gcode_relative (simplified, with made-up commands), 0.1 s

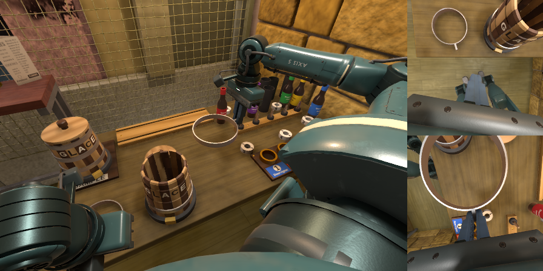R 362 -460 1078, 2 8 -100, 97 -25 0, 7. L 294 -21 1049, 21 -16 -97, -52 -86 3, 0. Base. Head -43 41. Camera 91 -58 1422, 55 -51 -66, -68 -73 0

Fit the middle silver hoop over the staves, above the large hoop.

T1 G91 G1 X12.1 Y13.5 Z4.1 A0.0 B0.4 C7.2 S0.0
